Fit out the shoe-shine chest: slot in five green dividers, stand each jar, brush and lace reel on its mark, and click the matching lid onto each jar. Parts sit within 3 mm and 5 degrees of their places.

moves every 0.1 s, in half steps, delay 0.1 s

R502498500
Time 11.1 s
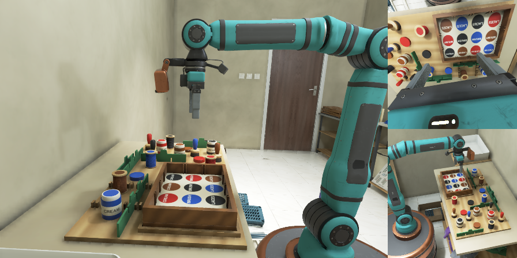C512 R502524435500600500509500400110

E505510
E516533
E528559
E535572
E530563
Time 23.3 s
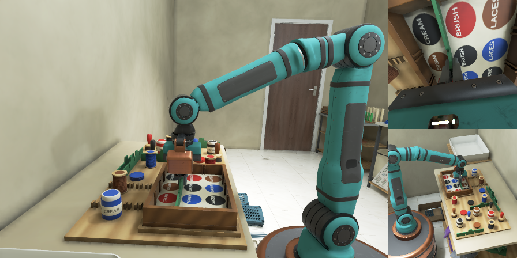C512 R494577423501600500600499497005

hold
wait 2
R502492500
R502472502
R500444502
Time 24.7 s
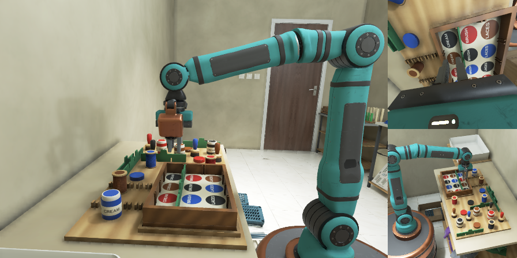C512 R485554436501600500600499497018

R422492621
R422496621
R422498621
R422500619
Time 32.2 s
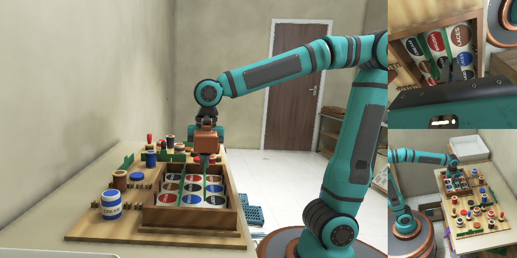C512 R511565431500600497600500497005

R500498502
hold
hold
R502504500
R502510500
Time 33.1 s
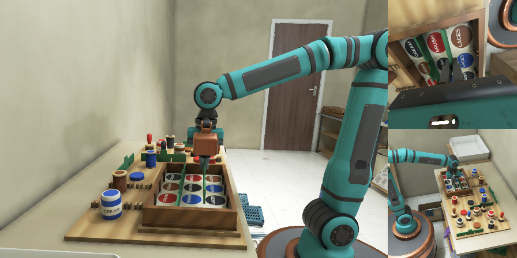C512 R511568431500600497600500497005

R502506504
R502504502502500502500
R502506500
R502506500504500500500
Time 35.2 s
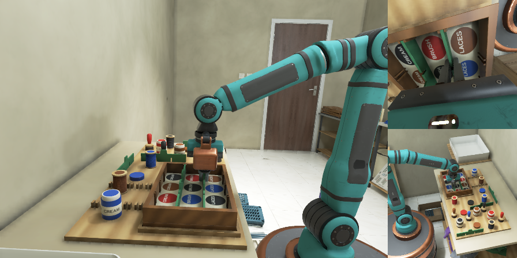C512 R511577431499600500600501497018

hold
R500484500
R500460500
R492428504
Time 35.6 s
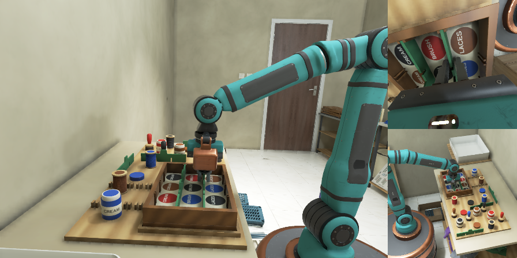C512 R511577431500600500600500497018

R480400511
R457396525
R427408538
R404436551
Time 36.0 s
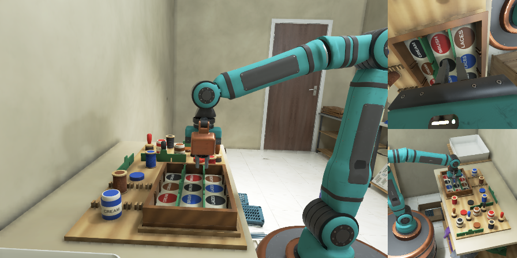C512 R509564433499600500600501497018

R386462560
R380480564
R376490566
R376496566
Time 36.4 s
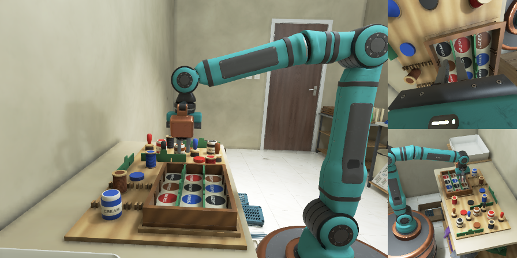C512 R489556443500600499600500497018

R376498568
R376502566
R376502566
R376506566
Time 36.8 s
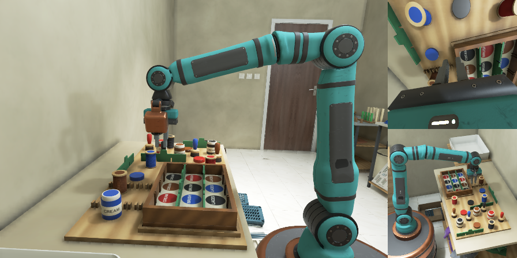C512 R469556453500600499600500497018

R378512566
R380522564
R384536562
R402546551
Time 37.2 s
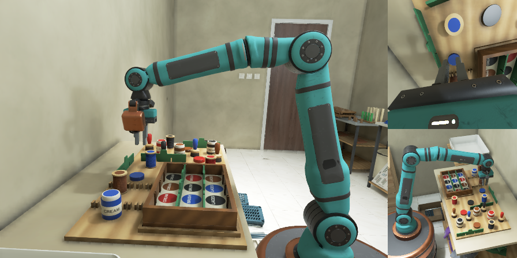C512 R449558464500600499600500497018

R431552536
R463542519
hold
hold
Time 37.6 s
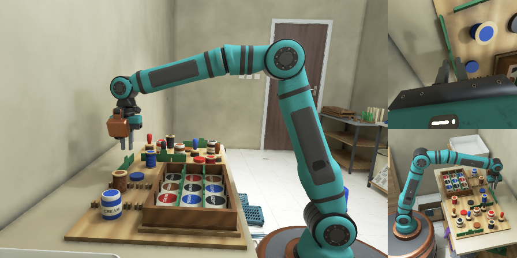C512 R438566470500600499600500497018

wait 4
R502498498
hold
hold
R502510496
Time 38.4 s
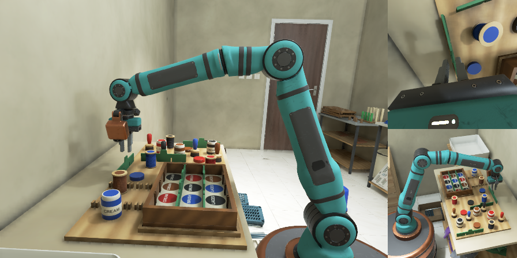C512 R437567470500600500600500497018

R500526494
R500548494
R500562496
R502564498
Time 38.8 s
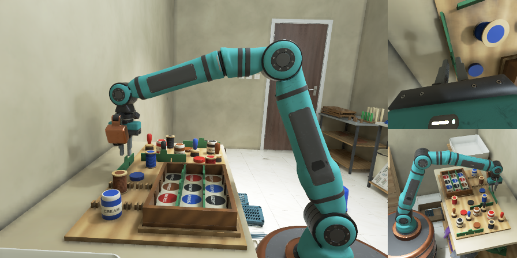C512 R437572469500600500600500497018

R502556498
R504540498
R502524498
R502510500
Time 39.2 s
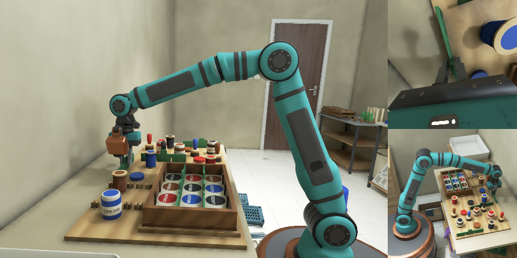C512 R437581469500600500600500497018

hold
R502500500
R502498498500500500482
hold
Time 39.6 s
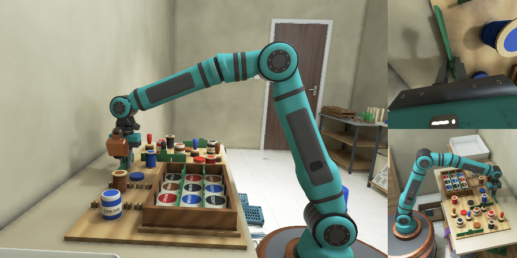C512 R437582469500600500600500497010

hold
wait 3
R502470500
R504440498500502500500
R516404491500510500500
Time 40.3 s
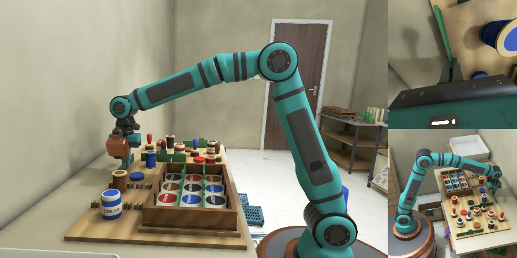C512 R437581469500600500600500497005

R531384483500520500500
R551392472500532500500
R565412463500542500500
R573440457498548500500
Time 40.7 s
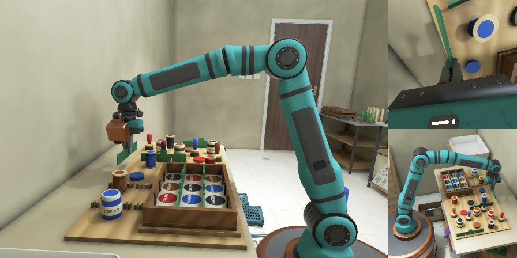C512 R442564467499600500599501485005

R575462456498550500500
R577478455498552500500
R576488456498552501500
R577492455498552501500
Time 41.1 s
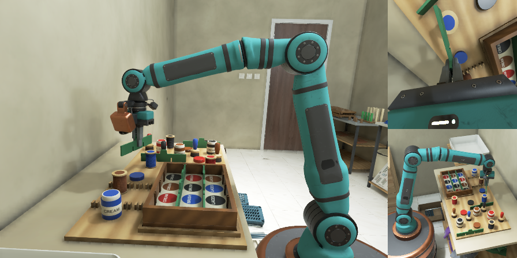C512 R452558461499600499592500462005

R577496457498552501500
R578498455498552501500
R578498455498552501500
R577496455498550501500
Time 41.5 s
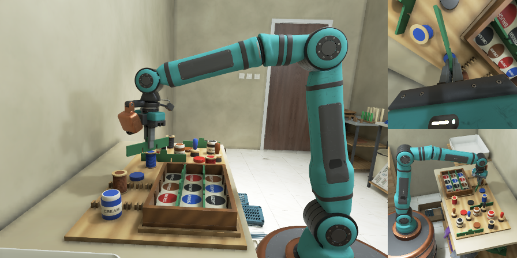C512 R464558454498600499577500436005

R576496455499550501500
R577496457500550500500
R577498457498552499500
R577498458498552499500
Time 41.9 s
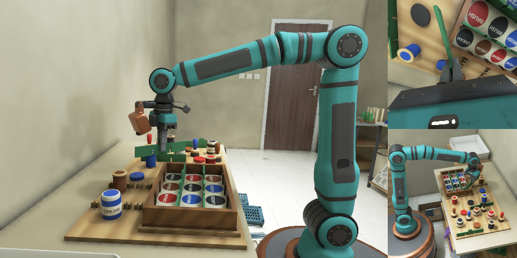C512 R477558446497600499556501417005

R576498456499552502500
R576498457499552502500
R577500457499552502500
R576506457499552502500
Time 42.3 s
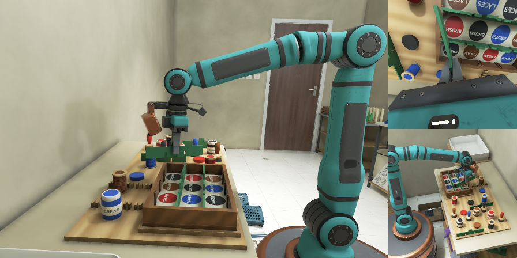C512 R490558439496600499526500403005

R573514460500550502500
R558528467500538502500
R540538477500526500500
R520532489
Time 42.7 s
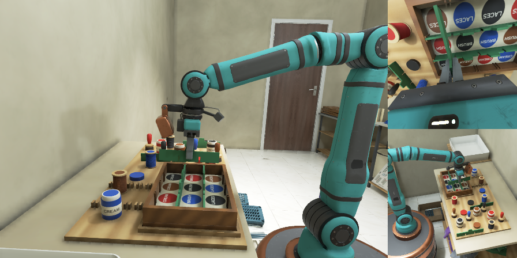C512 R501561432495600500501500400005

hold
hold
hold
hold
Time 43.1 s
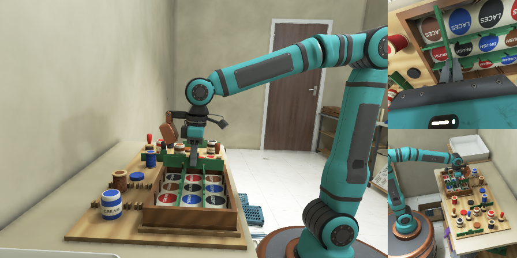C512 R503564431495600500497500400005

R502498500
hold
hold
R502498502
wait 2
R504504502
R504510502500502500500
R504514502
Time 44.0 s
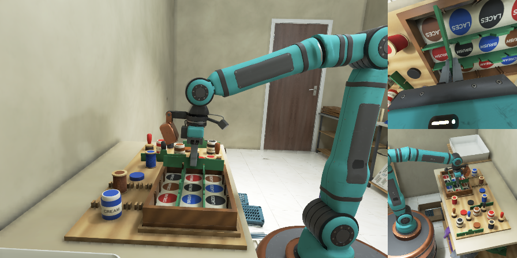C512 R503564432495600500497500400005

R502514500
R502512500
R504508498
R506506500500500498500
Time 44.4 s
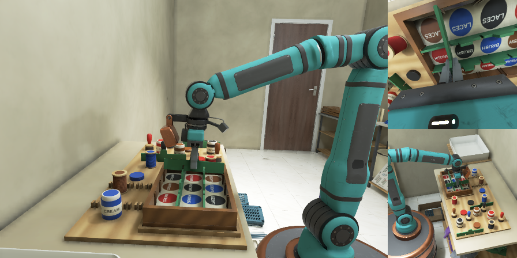C512 R503567432496600500496500400005

R504506500500500496500
R502508500500500494500
R502512500500500494500
hold
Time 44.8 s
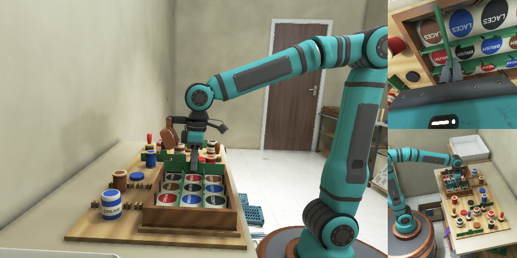C512 R503569432498600500496500400005

hold
hold
hold
R502502500
R502506500
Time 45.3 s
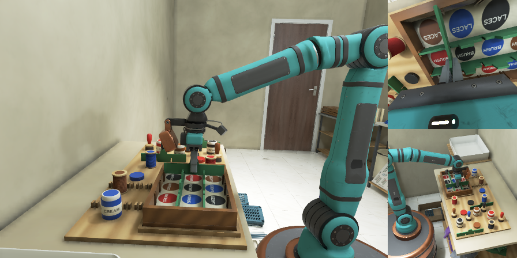C512 R503570432499600500496500400005

R502510500
R502512500
R502514500
R502514500
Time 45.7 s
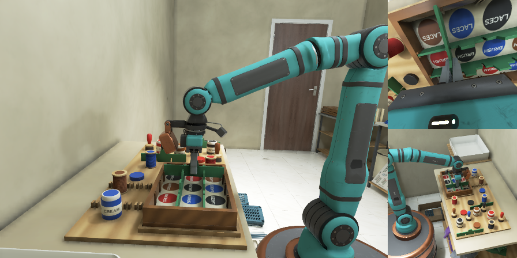C512 R503572432499600500496500400005

R502514500
R502514500500500498500
R502514500
R502514500
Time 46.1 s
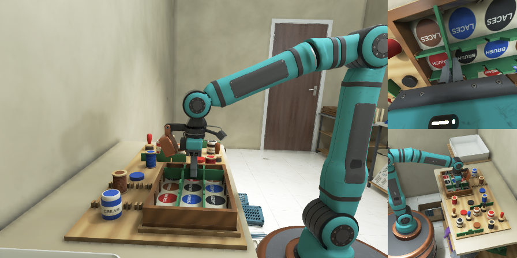C512 R503574432500600500496500400005

R502512502
R502512502
hold
R502504500
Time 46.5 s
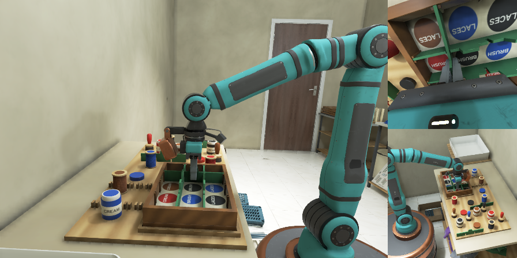C512 R503576432500600500496500400005

hold
hold
R502500500500500500513
hold
hold
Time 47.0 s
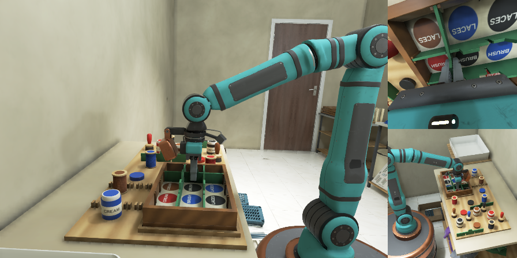C512 R503577432500600500496500400018

hold
R502488500
R502464500
R502430502
R502394504
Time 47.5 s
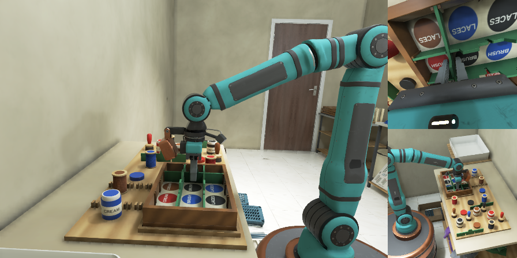C512 R503574432500600500496500400018

R503380522
R506394560
R510422600
R513450630
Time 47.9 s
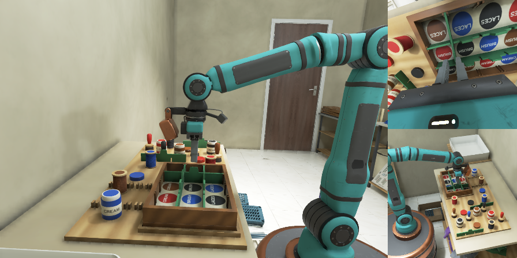C512 R503559435499600500496500400018

R515468644
R516480650
R516488652
R516492652
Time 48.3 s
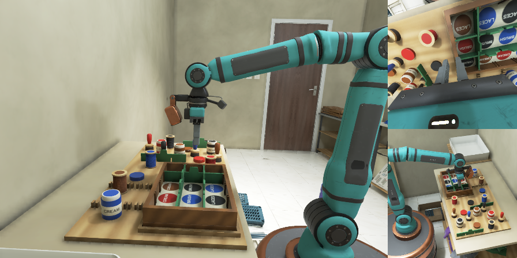C512 R505552456500600500496500400018

R516494652
R516496652
R516498654
R516500654
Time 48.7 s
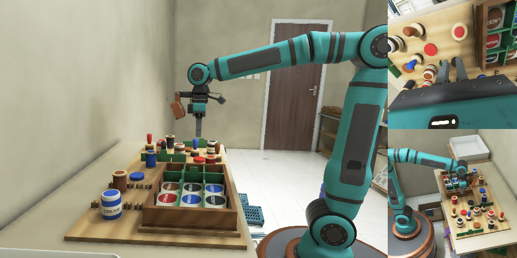C512 R508551483500600499496499400018

R516502654
R516506652
R516506652
R516512652
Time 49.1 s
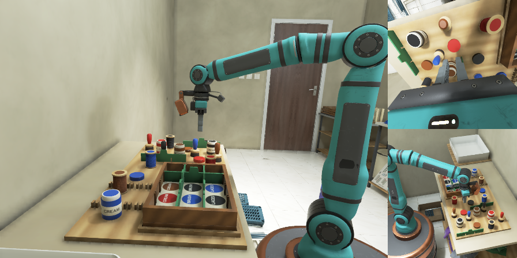C512 R510551508499600499496499400018

R516516652502502500500
R516524650
R516536645
R514552638
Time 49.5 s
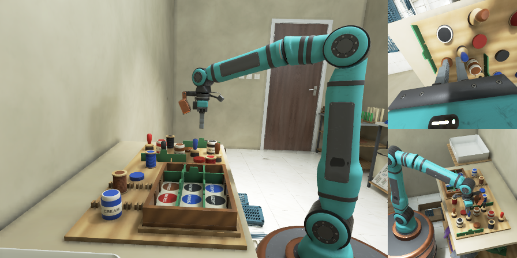C512 R512554532499600499495499400018

R512566620
R508568584
R506558548
R505536520
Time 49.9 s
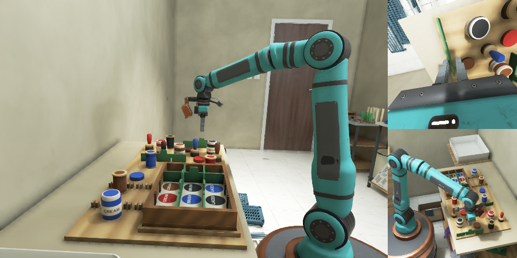C512 R513564550500600499495499400018

hold
hold
hold
R500498498
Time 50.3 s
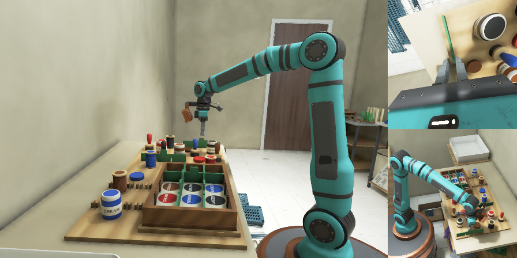C512 R514567552500600500495500400018

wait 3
R500496498
hold
hold
R502498498
hold
hold
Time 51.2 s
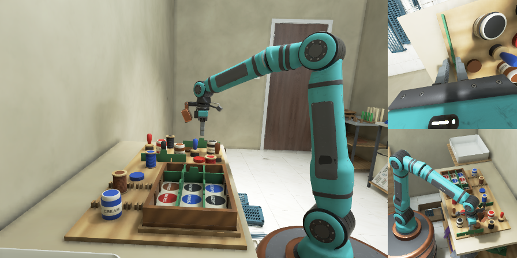C512 R513568551500600500495500400018

R500506496500498500500
R496514496
R496522496
R498528498500498500500
R502540498
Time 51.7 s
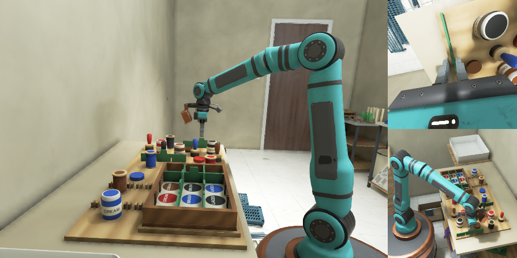C512 R513570551500600500496500400018

R502550498
R502554498
R502546498
R502534498
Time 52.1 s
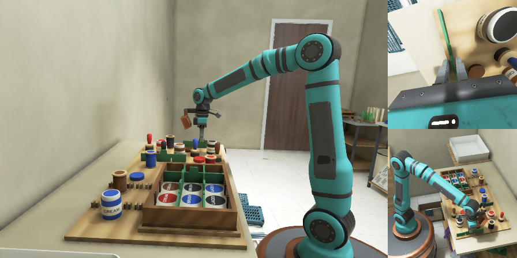C512 R513578551500600500497500400018

R502522498
hold
R502502500
hold
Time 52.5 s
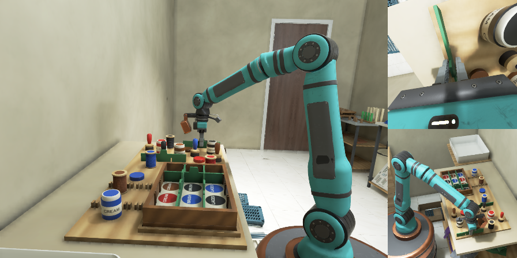C512 R513582551500600500497500400018

R502496500500500500483
hold
hold
hold
